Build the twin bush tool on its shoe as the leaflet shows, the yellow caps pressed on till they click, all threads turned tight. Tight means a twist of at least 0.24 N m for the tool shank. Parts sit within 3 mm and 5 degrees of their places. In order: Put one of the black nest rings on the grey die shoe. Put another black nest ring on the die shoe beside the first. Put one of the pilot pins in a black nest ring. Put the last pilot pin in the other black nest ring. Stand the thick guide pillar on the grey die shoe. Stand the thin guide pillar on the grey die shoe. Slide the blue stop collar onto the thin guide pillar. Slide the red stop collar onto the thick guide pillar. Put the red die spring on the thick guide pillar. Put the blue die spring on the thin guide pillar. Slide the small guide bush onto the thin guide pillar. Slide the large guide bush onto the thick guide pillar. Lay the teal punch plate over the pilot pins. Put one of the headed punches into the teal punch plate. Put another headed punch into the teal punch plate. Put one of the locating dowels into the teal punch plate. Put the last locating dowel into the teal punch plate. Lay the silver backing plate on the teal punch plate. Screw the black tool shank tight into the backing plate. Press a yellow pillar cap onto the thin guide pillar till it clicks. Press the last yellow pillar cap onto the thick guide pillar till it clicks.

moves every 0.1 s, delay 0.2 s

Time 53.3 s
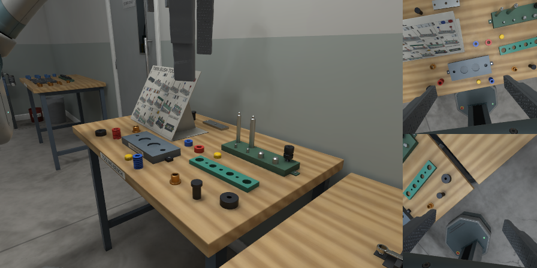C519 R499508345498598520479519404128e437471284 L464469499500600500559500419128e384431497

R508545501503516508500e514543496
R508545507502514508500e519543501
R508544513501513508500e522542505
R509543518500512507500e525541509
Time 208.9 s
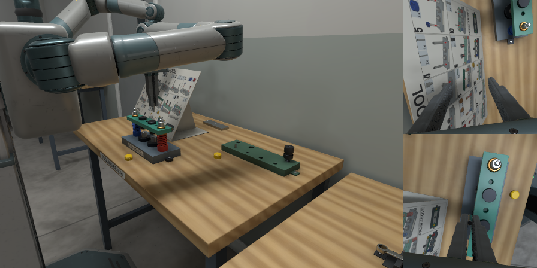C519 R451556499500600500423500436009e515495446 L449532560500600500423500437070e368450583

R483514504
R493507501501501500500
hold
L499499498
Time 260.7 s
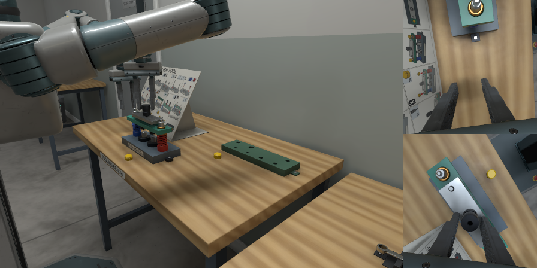C519 R448558491500600500400500496040e505481430 L415569541501600500423500437045e350472587

R500500499500433500500
R500499499500433500500
R500499498500433500500e503513500
R500499498500433500500
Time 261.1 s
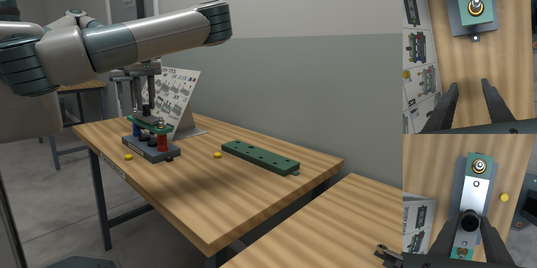C519 R447558491500600500432500426040e507486430 L415569541501600500423500437045e350472587

R500499498500433500500
R499500499500433500500
R500499499500433500500
R499500499500432500500e501512502
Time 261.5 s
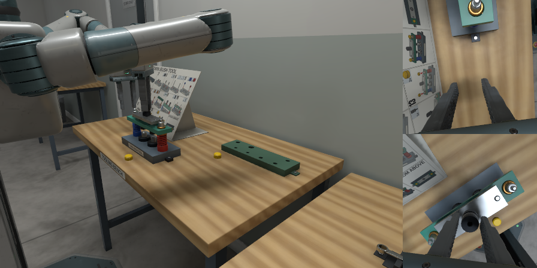C519 R448558490500600500504500400040e507491430 L415569541501600500423500437045e350472587

R500499499500432500500
R500499499500433499500
R500499499500433499500
R500499498500433499500
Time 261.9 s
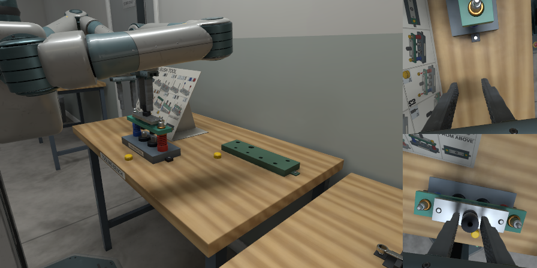C519 R448558490500600500574500433040e508495431 L415569541501600500423500437045e350472587

R499500498500433500500e500510502
R499500498500438500500
R500499499500457500500
R500499499
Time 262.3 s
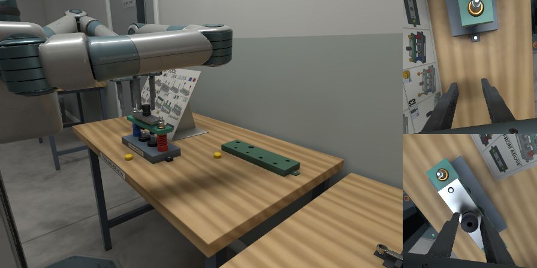C519 R448558490500600500600500504040e508499432 L415569541501600500423500437045e350472587

R500499499500493500500
R499500498500499500460
hold
R500499498500500500500
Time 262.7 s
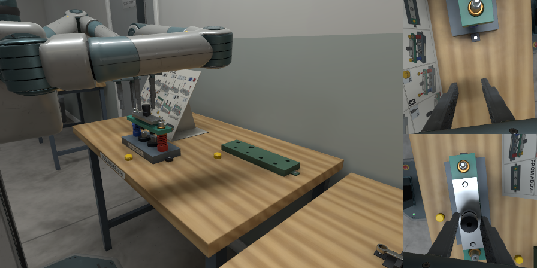C519 R448558491500600500591500541040e508500432 L415569541501600500423500437045e350471587

hold
R500499499500505500500
R500499499500524500500
R500499499500545500500
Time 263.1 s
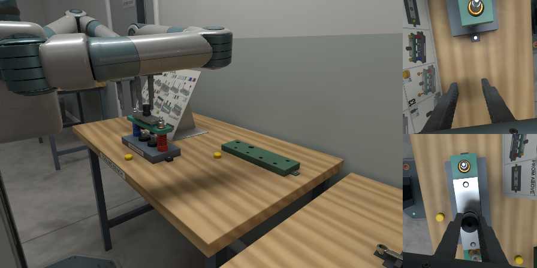C519 R448558491500600500591500541029e508500432 L415569541501600500423500437045e350471587

R500499498500560500500
R500499498500566500500e500489497
R500499498500567500500
R500499498500567500500
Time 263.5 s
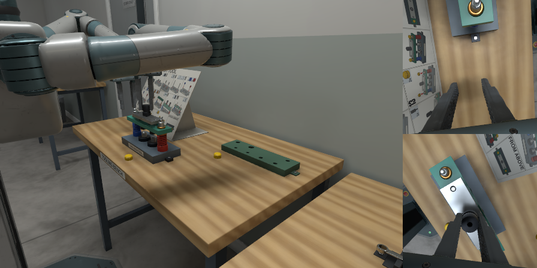C519 R448558491500600500600500492029e508499432 L415569541501600500423500437045e350471587

R499499498500567500500
R499499499500567500500e499488498
R499499499500568500500
R499499499500568500500
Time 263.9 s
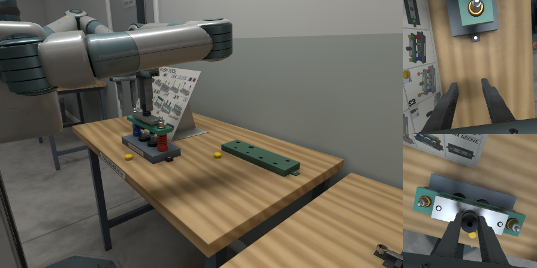C519 R448558490500600500565500424029e508495431 L415569541501600500423500437045e350471587

R499499499500567500500
R499499499500567500500
R499499499500567500500e498486498
R499499499500568500500
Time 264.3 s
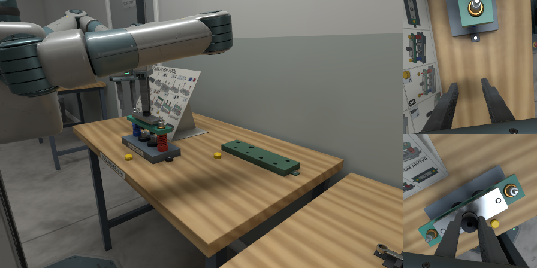C519 R448558490500600500492500400029e507491430 L415569541501600500422500437045e350472587

R499499500500567500500
R499499500500567500500
R499499500500567500500
R499499500500568500500e496484499
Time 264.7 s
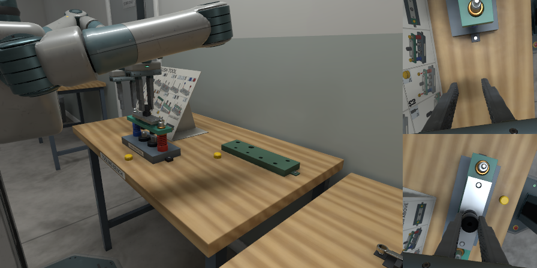C519 R448558490500600500424500435029e507486430 L415569541501600500423500437045e350472587

R499499500500568500500
R499499500500567500500
R500499500500567499500
R500499500500567499500
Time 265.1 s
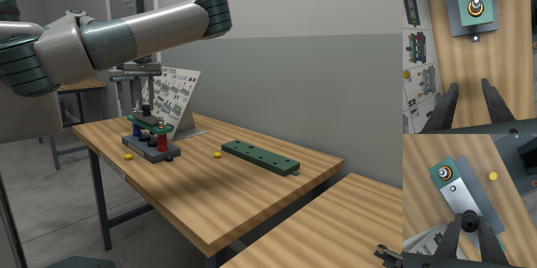C519 R448558490500600500400500508029e506481429 L415569541501600500423500437045e350471587

R500499500500568499500
R500499500500568499500e494482499
R500499500500567499500
R500499499500567499500
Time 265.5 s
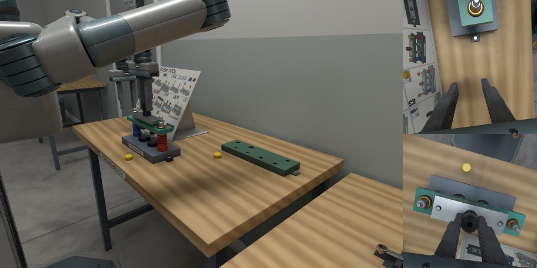C519 R447558490500600500435500576029e504476429 L415569541501600500423500437045e350472587

R500499499500567499500
R500499499500563499500
R501499499500544500500
hold
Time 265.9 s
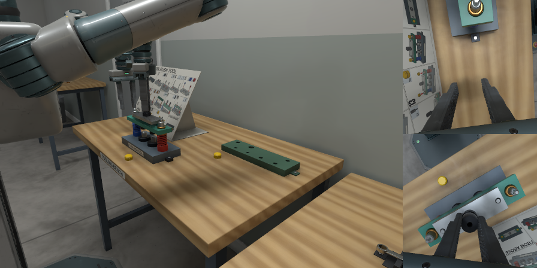C519 R447558490500600500508500600029e502470428 L415569541501600500423500437045e350472587

hold
hold
hold
R500499499500500499511
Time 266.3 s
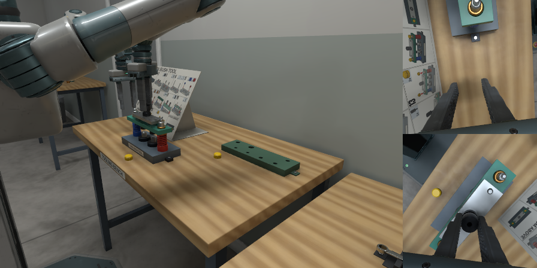C519 R447558490500600500536500593029e501468428 L415569542501600500423500437045e350472587

hold
hold
hold
R500499498500495500500
R500499498500476500500e504506499
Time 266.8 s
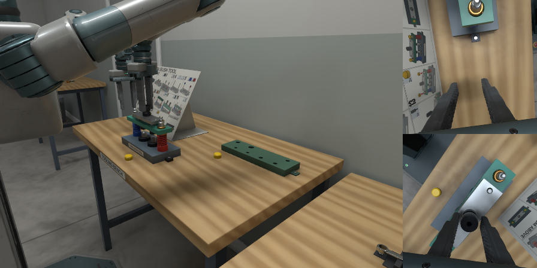C519 R448558491500600500537500593040e500467429 L415569541501600500423500437045e350472587

R500500498500455500500
R500500499500440500500
R499500499500434500500
R499499499500433501500e508520500
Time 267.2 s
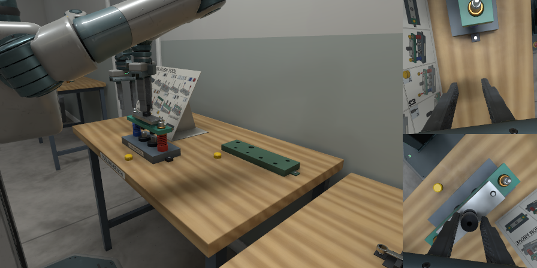C519 R448558490500600500515500599040e501468429 L415569541501600500423500437045e350471587

R499499499500433501500
R500499498500433500500
R500499498500433500500e505517501
R500499498500433500500
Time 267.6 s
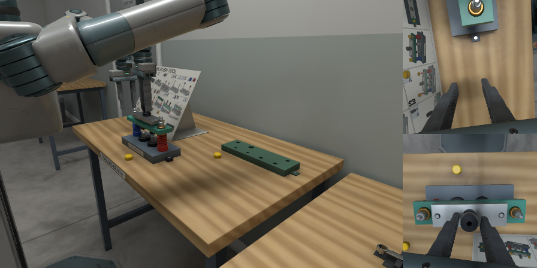C519 R448558491500600500442500581040e504475429 L415569541501600500423500437045e350471587

R500500499500433500500
R500500499500433500500e505516501
R500500499500433500500
R500499498500433500500
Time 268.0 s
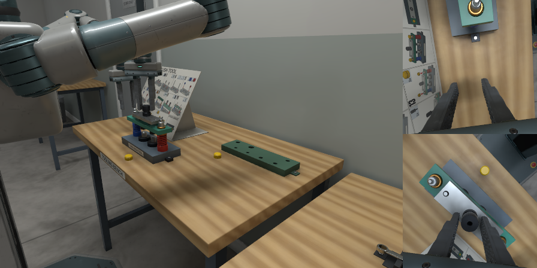C519 R448558490500600500401500516040e505480429 L415569541501600500423500437045e350472587

R499499498500433500500
R500499498500433500500e504516500
R500499499500433500500
R500500499500433500500e502513501
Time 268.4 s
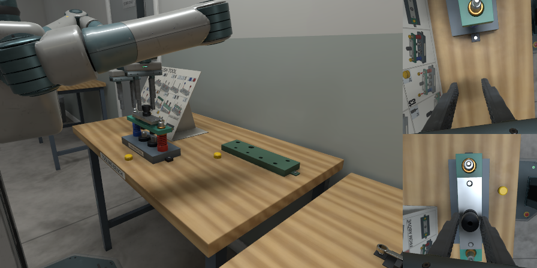C519 R448558490500600500419500442040e506486430 L415569541501600500423500437045e350471587

R499499499500433500500
R499500499500433500500
R499499498500432500500
R500499498500432500500e502514501
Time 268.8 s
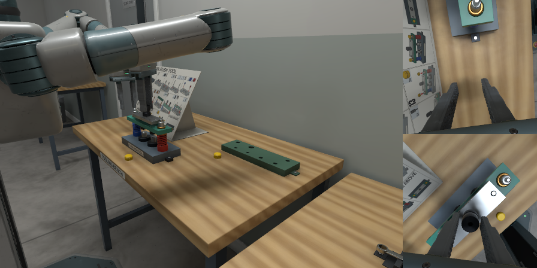C519 R448558491500600500483500401040e507490430 L415569541501600500423500437045e350472587

R500499498500433500500
R500499499500433500500
R500500499500433500500e501511501
R499500499500433500500
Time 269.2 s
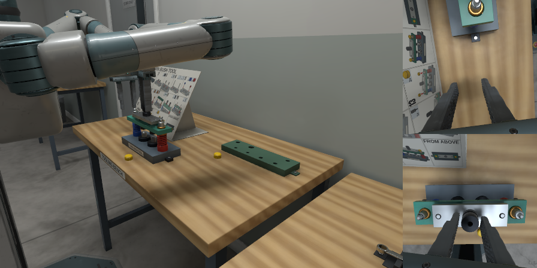C519 R448558490500600500558500419040e508495431 L415569541501600500423500437045e350471587

R500499499500433499500
R499499498500433499500
R500499498500438500500
R500499498500457500500
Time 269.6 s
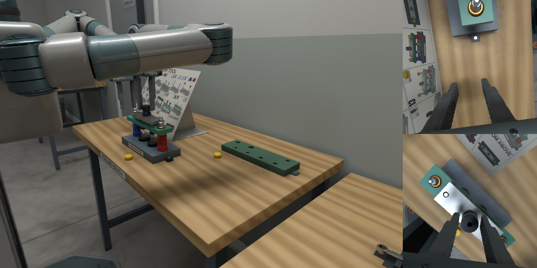C519 R448558491500600500599500484040e508498431 L415569541501600500423500437045e350472587

R500500499500478500500
hold
R499499499500498500460
hold
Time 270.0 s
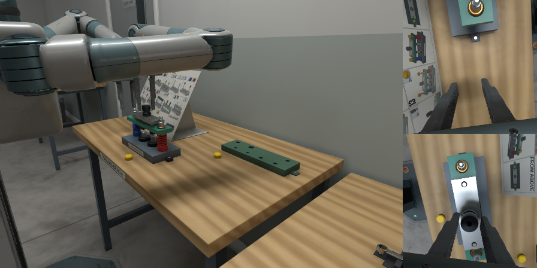C519 R448558490500600500592500539040e508501432 L415569541501600500423500437045e350472587

R500499499500500500500
hold
R500499499500506500500
R500499499500524500500e500495499
R500499499500545500500
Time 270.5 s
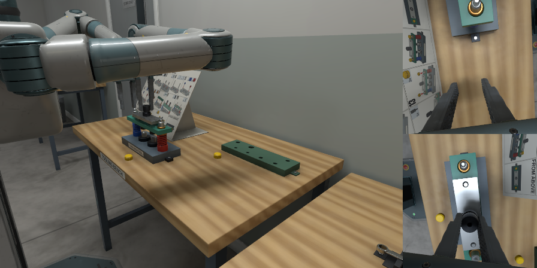C519 R448558490500600500591500541029e508502432 L415569541501600500423500437045e350472587

R500499499500560500500
R500499498500566500500e500489497
R500499499500567500500
R500499499500567500500
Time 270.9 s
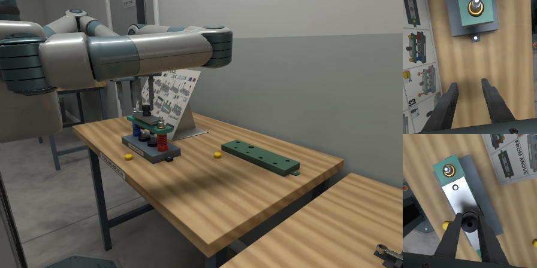C519 R448558490500600500600500501029e508499432 L415569541501600500423500437045e350471587

R500499499500567500500
R499499499500567500500e499488498
R499499499500567500500
R499499499500567500500
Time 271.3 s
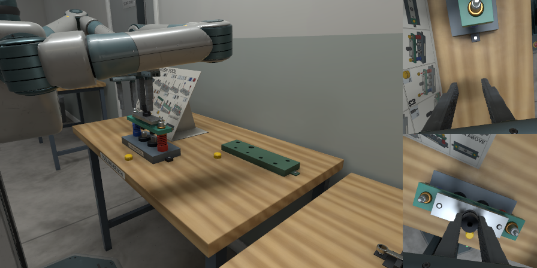C519 R448558490500600500572500430029e508496431 L415569541501600500423500437045e350471587

R499499499500567500500
R499499499500567500500e498486498
R499499499500567500500
R499499499500567500500
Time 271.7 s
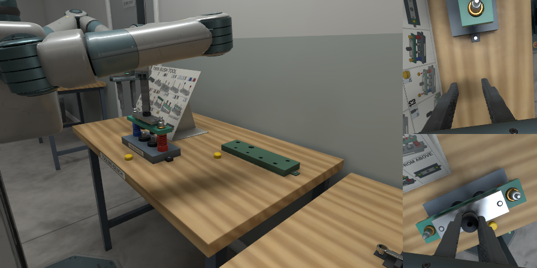C519 R448558490500600500501500400029e508492431 L415569541501600500423500437045e350471587

R499499499500568500500
R499499500500568500500
R499499500500567500500e497486499
R499499500500567500500
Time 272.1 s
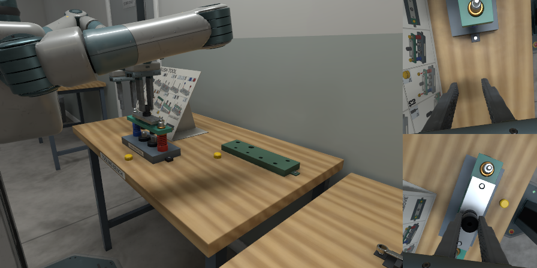C519 R448558490500600500430500428029e507487430 L415569541501600500423500437045e350472587

R499499500500567500500
R500499500500567500500
R500499500500567500500
R500499500500567499500e496484499
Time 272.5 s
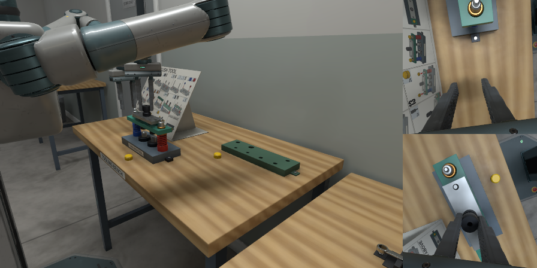C519 R448558490500600500400500499029e506482429 L415569541501600500423500437045e350472587

R500499499500568499500
R500499499500568499500
R500499499500567499500e493481500
R500499499500567499500
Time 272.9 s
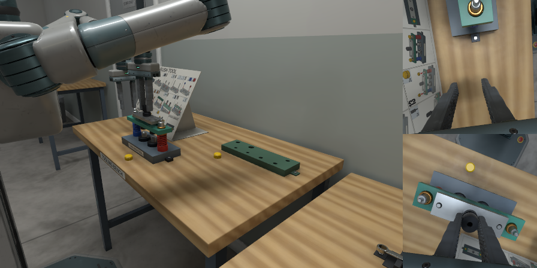C519 R448558490500600500428500570029e504477429 L415569541501600500423500437045e350471587

R500499499500567500500
R500499499500563500500
R500499499500543500500
R500499499500522500500
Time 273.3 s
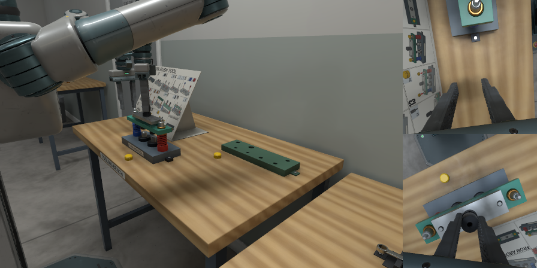C519 R447558490500600500499500600029e502471429 L415569541501600500423500437045e350471587

hold
hold
hold
R500499499500500500511
